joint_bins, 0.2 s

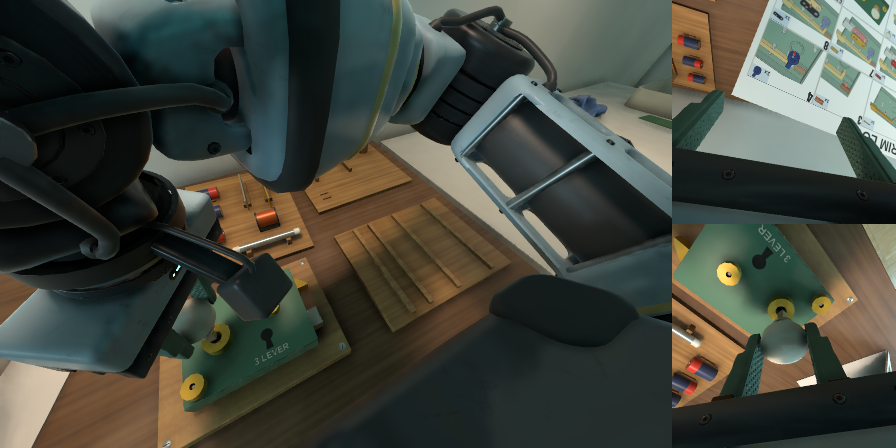R joints 140 8 -76 113 -78 92 -132, 362 54 115, 8 14 -99, -86 51 0, 40. L joints 169 60 -74 114 -67 114 -120, 397 300 317, 41 0 -91, 0 100 0, 110. Torso joints 260. Base. Head -27 48. Camera 228 -36 339, 60 -31 -74, -45 -89 0

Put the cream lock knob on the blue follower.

127 129 127 129 126 127 128 71 128 128 128 128 128 128 128 255 128 128 128 128 128 128
